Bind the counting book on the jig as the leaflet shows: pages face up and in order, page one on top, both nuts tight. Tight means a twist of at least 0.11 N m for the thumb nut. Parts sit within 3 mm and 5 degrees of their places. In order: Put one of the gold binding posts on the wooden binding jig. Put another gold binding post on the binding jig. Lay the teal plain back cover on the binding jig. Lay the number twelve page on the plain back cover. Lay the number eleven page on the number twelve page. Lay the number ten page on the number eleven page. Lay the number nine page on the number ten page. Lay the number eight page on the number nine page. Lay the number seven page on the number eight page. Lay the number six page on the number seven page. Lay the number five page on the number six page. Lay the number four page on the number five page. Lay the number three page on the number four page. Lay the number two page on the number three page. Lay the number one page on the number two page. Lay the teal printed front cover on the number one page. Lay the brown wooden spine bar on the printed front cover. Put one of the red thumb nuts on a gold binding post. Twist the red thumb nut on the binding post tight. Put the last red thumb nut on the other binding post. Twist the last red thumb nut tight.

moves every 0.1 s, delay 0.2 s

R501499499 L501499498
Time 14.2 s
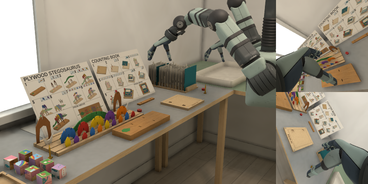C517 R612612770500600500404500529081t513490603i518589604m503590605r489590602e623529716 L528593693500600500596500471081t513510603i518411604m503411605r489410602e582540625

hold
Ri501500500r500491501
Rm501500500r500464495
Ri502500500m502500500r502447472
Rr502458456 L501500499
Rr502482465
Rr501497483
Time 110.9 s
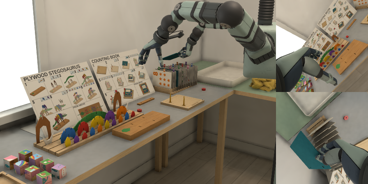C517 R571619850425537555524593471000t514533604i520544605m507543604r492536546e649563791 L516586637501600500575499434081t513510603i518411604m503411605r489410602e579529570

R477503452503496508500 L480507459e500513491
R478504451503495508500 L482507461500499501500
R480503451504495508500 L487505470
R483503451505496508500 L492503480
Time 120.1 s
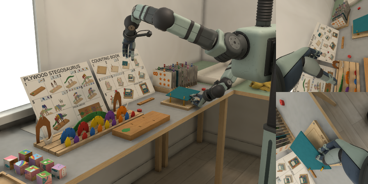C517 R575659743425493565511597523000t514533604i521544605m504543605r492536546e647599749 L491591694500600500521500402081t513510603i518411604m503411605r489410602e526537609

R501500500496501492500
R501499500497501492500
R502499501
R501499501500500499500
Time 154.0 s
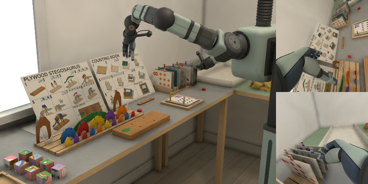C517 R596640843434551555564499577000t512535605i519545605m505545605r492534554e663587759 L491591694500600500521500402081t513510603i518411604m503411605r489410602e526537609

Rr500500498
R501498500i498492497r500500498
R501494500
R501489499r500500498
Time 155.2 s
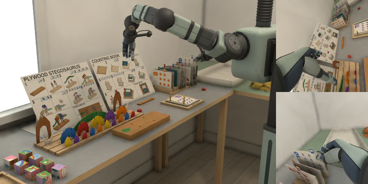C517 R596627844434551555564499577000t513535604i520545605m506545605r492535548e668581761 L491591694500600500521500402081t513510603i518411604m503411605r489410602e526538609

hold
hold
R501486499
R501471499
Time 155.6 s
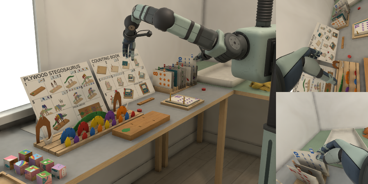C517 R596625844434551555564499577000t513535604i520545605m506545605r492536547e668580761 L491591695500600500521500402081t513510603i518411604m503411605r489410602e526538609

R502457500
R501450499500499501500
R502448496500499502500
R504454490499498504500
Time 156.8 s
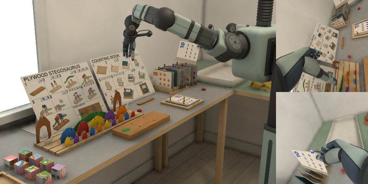C517 R598602819416535541552533579000t513535604i520545605m506545605r492536547e689573762 L491591695500600500521500402081t513510603i518411604m503411605r489410602e526537609

R496520463484499509500
R495521464484499509500
R495522464483500509500
R494522464483500509500
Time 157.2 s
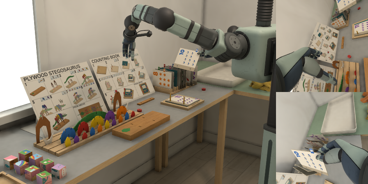C517 R595611802410531532544558568000t513535604i520545605m506545605r492536547e691577761 L491591695500600500521500402081t513510603i518411604m503411605r489410602e526537609

R494523464484499509500e503515497
R494525464484499509500e504518496
R494526465484499509500e504519495
R494526465484499510500
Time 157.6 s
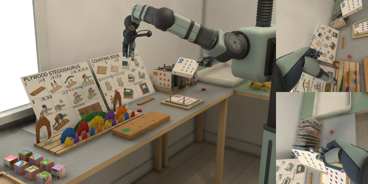C517 R592621786406525525535578551000t513535604i520545605m506545605r492536547e692582760 L491591695500600500521500402081t513510603i518411604m503411605r489410602e526537609

R494529464484499511500
R495530464485499511500
R496531464487498512500
R496531466489498512500
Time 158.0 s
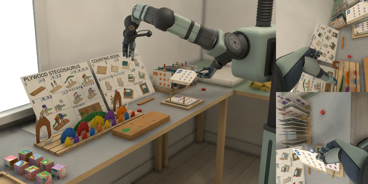C517 R588634771403516519521593531000t513535604i520545605m506545605r492536547e694591757 L491591695500600500521500402081t513510603i518411604m503411605r489410602e526538609

R497526472491499511500t503517493m498492496
R498518480494499509500
R500510490
R501502497500500502500m500493497
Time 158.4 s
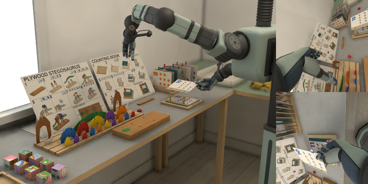C517 R586646757401502515504599516000t513535604i520545605m505545605r492536547e698601752 L491591694500600500521500402081t513510603i518411604m503411605r489410602e526538609

R501500499
hold
hold
R500503499499500501500
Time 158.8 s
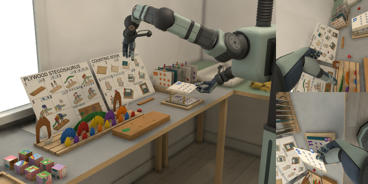C517 R586647755401499515501599515000t513535604i520545605m505545605r492536547e699603750 L491591695500600500521500402081t513510603i518411604m503411605r489410602e526538610

R500506499498500502500e500508495
R500508499498501503500e500509494
R500508500499501503500
R500509500
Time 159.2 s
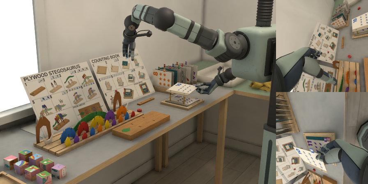C517 R586649755401497515499599513000t513535604i520545605m505545605r492536547e699605749 L491591695500600500521500402081t513510603i518411604m503411605r489410602e526537610

R501509499500500501500
R501507499
R501505499
R501505500
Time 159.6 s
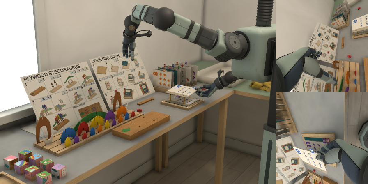C517 R585653755401495515497599513000t513535604i520545605m505545605r492536547e698607748 L491591695500600500521500402081t513510603i518411604m503411605r489410602e526537609

R501506500
R501508499500500499500
R501508499501500499500
hold
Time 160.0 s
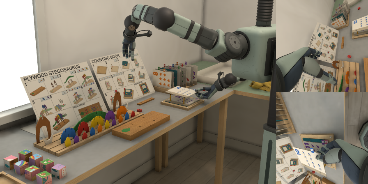C517 R585656755401495515497599513000t513535604i520545605m505545605r492536547e698608747 L491591694500600500521500402081t513510603i518411604m503411605r489410602e526537609

hold
hold
R501496500
R501492500499500501500
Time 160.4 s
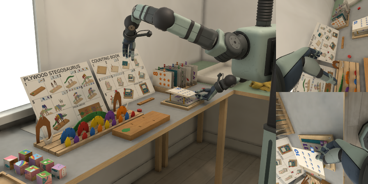C517 R585658755401496515498599514000t513535604i520546606m505544605r492536547e697609747 L491591695500600500521500402081t513510603i518411604m503411605r489410602e526537609

R501489500
R501487500
R501485499
R501484499t501517493
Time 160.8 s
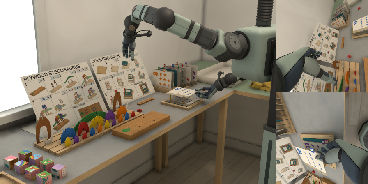C517 R585654755401495515497599513000t513535605i520545605m505544605r492536547e698608748 L491591695500600500521500402081t513510603i518411604m503411605r489410602e526537609

R501490500
hold
hold
hold
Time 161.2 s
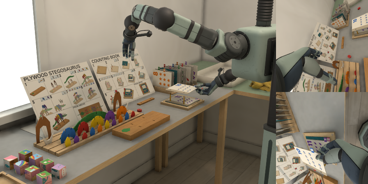C517 R585650755401495515497599513000t513535605i520545605m505544605r492536547e699605749 L491591694500600500521500402081t513510603i518411604m503411605r489410602e526537609

R500502499503499500500
R500505499505499499500
R501506499504499500500
R501505499
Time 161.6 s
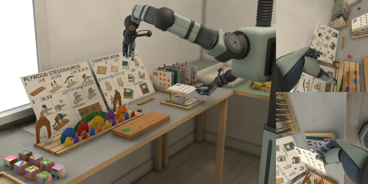C517 R585650755401495514498599515000t513535605i520545605m505544605r492536547e699605749 L491591695500600500521500402081t513510603i518411604m503411605r489410602e526537609

R501505499e499506497
R501505499
R501505500
R501505500
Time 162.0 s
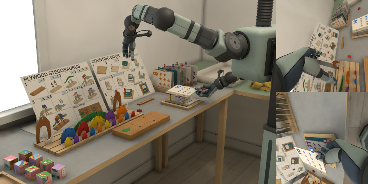C517 R585653755401495514498598518000t513535605i520545605m505544605r492536547e698607748 L491591694500600500521500402081t513510603i518411604m503411605r489410602e526537609

R501507500501500499500
R501508499
R501505499501500499500
hold
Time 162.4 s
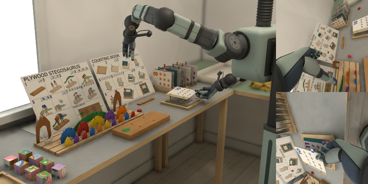C517 R585656755401496513498598518000t513535605i520545605m505544605r492536547e698609747 L491591695500600500521500402081t513510603i518411604m503411605r489410602e526538610

hold
R501505500499501497500t500513495i499494498m499495498
R501510500499502494500t500504498i500498499m500498499
R500508499503502490500t500499500i500501500m501500500
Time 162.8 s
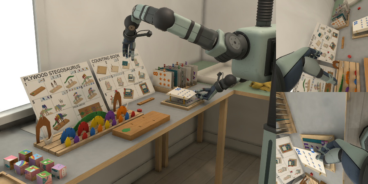C517 R585657755401497514500598519000t513535605i520545605m505544605r492536547e697609747 L491591695500600500521500402081t513510603i518411604m503411605r489410602e526538610

R499503497507502487500m500501500
R499499497506502484500i500501500
R499499497503503482500t500499500i500501500m500501500e475499506
R499499499500504483500t500497500i500503500m500503500
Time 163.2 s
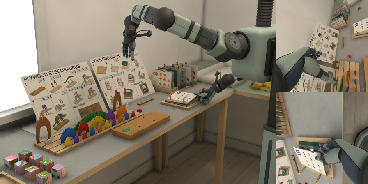C517 R585661755402510517514596523001t513533605i520547606m506545605r492536547e693609748 L491591695500600500521500402081t513510603i518411604m503411605r489410602e526538610

R501500500497505484500
R505502502494505487500i499502500
R511505504493504491500
R518504505494502496500
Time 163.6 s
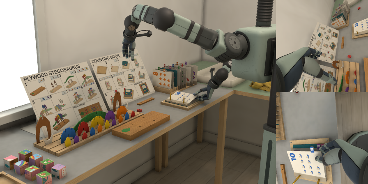C517 R585662755410537523541589520006t513530605i520550606m505548605r492536547e682608751 L491591694500600500521500402081t513510603i518411604m503411605r489410602e526538610

R522501506
R519494509501499499500i500499500
R513487513505498497500r500499503
R503483519510497494500r500499504e492492505
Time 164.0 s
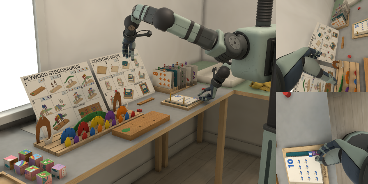C517 R593663757413543523547587513007t513530605i519550606m505549605r492536547e683607752 L491591695500600500521500402081t513510603i518411604m503411605r489410602e526538609

R496482524513496492500r500499504
R493483527515496492500r500499505
R493484529515495492500
R493484530515494491500r500499503
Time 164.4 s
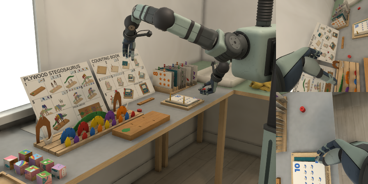C517 R594657765415547525553581526007t513530605i519550606m505549605r492535551e681603754 L491591694500600500521500402081t513510603i518411604m503411605r489410602e526537609

R493485531515495492500
R492486532515495492500
R492486533515495492500
R492487533516495493500e492490503
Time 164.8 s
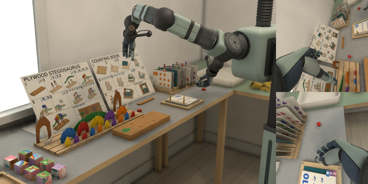C517 R590649781420552530560563550007t513530605i519550606m505549605r492534555e674597757 L491591694500600500521500402081t513510603i518411604m503411605r489410602e526537609

R493489533516495493500e493490503
R493490534515495492500e491488503
R494490533515496492500
R495491532516497492500
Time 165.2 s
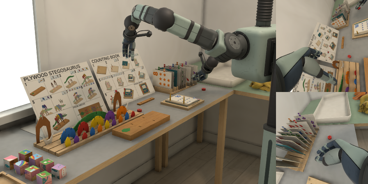C517 R586644796424554536561542567007t513530605i519550606m505549605r492534555e670592759 L491591694500600500521500402081t513510603i518411604m503411605r489410602e526538609

R496492531516498492500
R497494530516499493500
R499495527515500493500
R501497520512501494500
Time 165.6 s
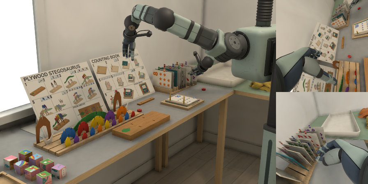C517 R584641809429554544562520576007t513530605i519550606m505549605r492534555e665586760 L491591695500600500521500402081t513510603i518411604m503411605r489410602e526537609

R502498514509501496500
R501498507
hold
hold
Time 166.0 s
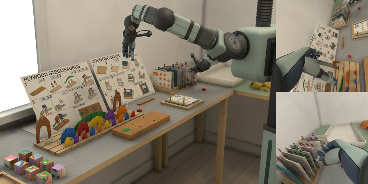C517 R584639820434551555563499577007t513530605i519550606m505549605r492534555e659583759 L491591694500600500521500402081t513510603i518411604m503411605r489410602e526538609

hold
R497501502
R493502505500501500500
R493502505
R493501504
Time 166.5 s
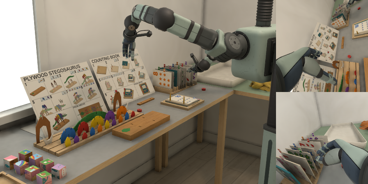C517 R583639820434551555563499577007t513530605i519550606m505549605r492534555e658583759 L491591694500600500521500402081t513510603i518411604m503411605r489410602e526538609

R494500505
R494499505
R494499505
R494499505
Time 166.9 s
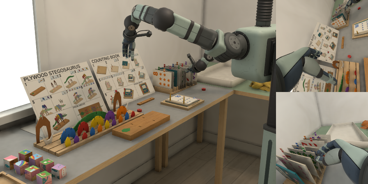C517 R579640823434551556564499577007t513530605i519550606m505549605r492534555e653584757 L491591694500600500521500402081t513510603i518411604m503411605r489410602e526538609

R496499504
R497500503
R499500502
Rm500502501
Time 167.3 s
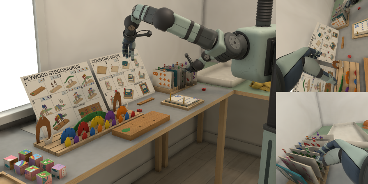C517 R576640825434551556564499577007t513530605i519550606m505548605r492534555e649585755 L491591694500600500521500402081t513510603i518411604m503411605r489410602e526538609

Rm500503501
hold
Rt500502500i501497500m500500501
Rt500506500i501494500m500497501
Ri500493500m500496501
